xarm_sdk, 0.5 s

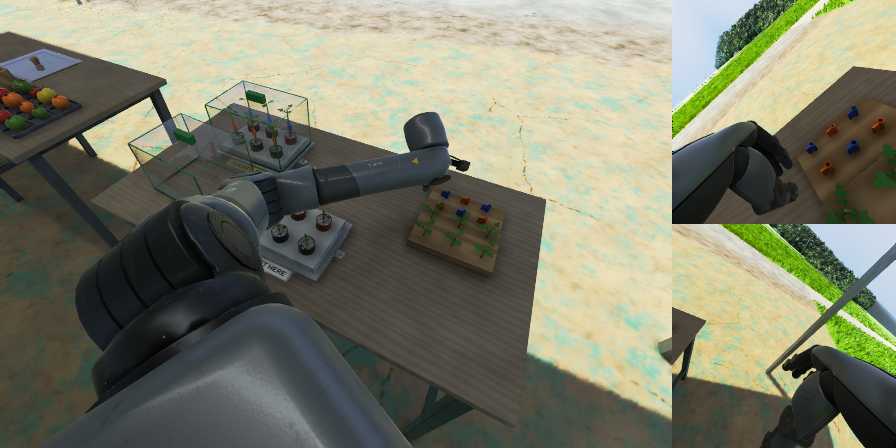R 514 -304 1319, 0 0 -100, 100 0 0, 96, tips 17 -13 122, 29 106 123, 6 107 125, -18 107 121. L 656 375 907, -1 0 -100, -94 -34 1, 18, tips 17 -30 123, 25 -64 125, 6 -64 124, -13 -40 66. Base. Head 52 50. Camera 98 60 1446, 40 50 -77, 78 -62 0
right.set_servo_cartesian([513.7, -303.6, 1318.8, 180.0, 0.0, 90.0])
right.set_gripper_position(850)
right.move_thumb(16.8, -12.7, 121.9)
right.move_index(29.1, 106.0, 123.5)
right.move_middle(5.6, 107.0, 124.6)
right.move_ring(-18.0, 106.8, 121.1)
left.set_servo_cartesian([655.8, 375.1, 906.6, 179.5, 0.1, -70.0])
left.set_gripper_position(158)
left.move_thumb(17.0, -29.7, 123.3)
left.move_index(25.0, -63.9, 124.5)
left.move_middle(5.6, -64.1, 124.4)
left.move_ring(-13.1, -40.1, 66.4)
base.move(0.0, 0.0, 0.0)
head.move(51.5, 50.0)

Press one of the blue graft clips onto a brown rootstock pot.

right.set_servo_cartesian([513.6, -303.7, 1318.8, 180.0, 0.0, 90.0])
left.set_servo_cartesian([713.9, 344.0, 882.7, 180.0, 0.0, -66.8])
left.set_gripper_position(161)
left.move_thumb(17.0, -29.2, 123.7)
left.move_index(25.0, -64.2, 124.6)
left.move_middle(5.6, -63.6, 124.8)
left.move_ring(-13.1, -40.5, 66.4)
